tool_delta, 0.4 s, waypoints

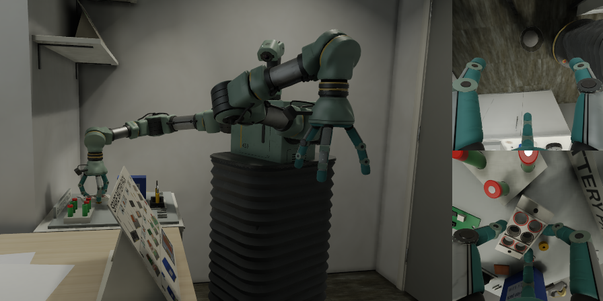R -522 406 1506, 0 100 0, -55 0 84, 59, tips 0 -45 145, 28 19 144, -29 19 145. L 219 136 780, 0 100 0, -60 0 80, 142, tips 0 82 147, 71 -41 147, -71 -41 147. Base. Camera 470, 0 13 99, 100 -3 0

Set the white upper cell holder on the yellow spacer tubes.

R410474456500501578485t500522495i496484496m504484496 L499500500500500500500 B500500500
